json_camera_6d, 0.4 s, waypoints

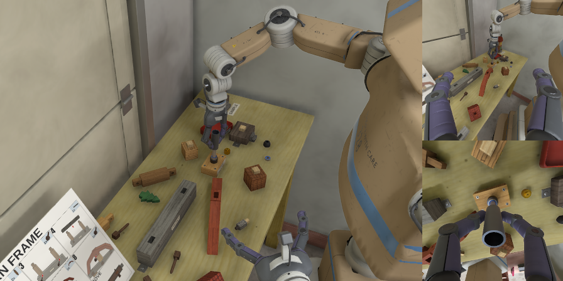R 11 8 1416, -2 76 65, 67 -47 58, 18, tips 0 -17 145, 0 18 146. L 101 160 814, -17 -46 87, 98 -20 9, 126, tips 0 75 146, 0 -74 147. Base. Camera 1035, 3 -76 -65
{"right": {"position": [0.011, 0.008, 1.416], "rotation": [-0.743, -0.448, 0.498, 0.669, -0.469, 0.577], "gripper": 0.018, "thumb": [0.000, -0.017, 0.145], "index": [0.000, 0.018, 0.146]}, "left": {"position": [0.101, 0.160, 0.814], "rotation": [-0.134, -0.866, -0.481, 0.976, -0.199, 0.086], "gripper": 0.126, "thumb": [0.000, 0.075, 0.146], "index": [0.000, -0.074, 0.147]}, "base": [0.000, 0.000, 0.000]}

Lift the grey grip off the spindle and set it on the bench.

{"right": {"position": [0.013, -0.037, 1.378], "rotation": [-0.742, -0.450, 0.498, 0.670, -0.467, 0.577], "gripper": 0.003, "thumb": [0.000, 0.013, 0.129], "index": [0.000, -0.023, 0.120]}, "left": {"position": [0.101, 0.160, 0.814], "rotation": [-0.133, -0.866, -0.481, 0.976, -0.199, 0.087], "gripper": 0.126, "thumb": [0.000, 0.075, 0.146], "index": [0.000, -0.074, 0.147]}, "base": [0.000, 0.000, 0.000]}
